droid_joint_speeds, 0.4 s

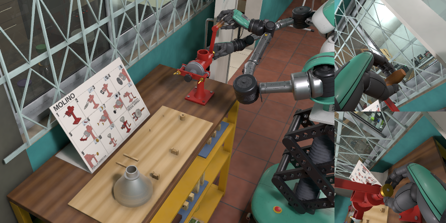R joints 91 44 -99 100 122 6 61, 581 40 187, 1 100 -1, 98 -1 -22, 22, tips 12 27 123, 24 66 125, 6 63 124, -10 43 56, -22 41 51. L joints 79 22 -66 118 -16 -94 61, 562 9 339, 85 14 -51, -52 3 -85, 22, tips 16 -27 124, 24 -64 125, 7 -64 125, -10 -43 56, -22 -42 51. Torso joints 238. Base. Camera 17 1468 1024, 39 -68 -62, -87 -50 0

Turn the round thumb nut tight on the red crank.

[0.31, -0.03, -0.29, 0.02, 0.34, -0.08, 0.13, 0.95, 0.000, 0.000, 0.000, 0.000, 0.000, 0.000, 0.000, 0.000, 0.000, 0.000, 0.000, 0.000, 0.000, 0.000, 0.000, 0.00, 0.00, 0.00, 0.01, 0.00, 0.00, 0.00, 0.93, 0.000, 0.000, 0.000, 0.000, 0.000, 0.000, 0.000, 0.000, 0.000, 0.000, 0.000, 0.000, 0.000, 0.000, 0.000, 0.000, 0.000, 0.000, 0.000]
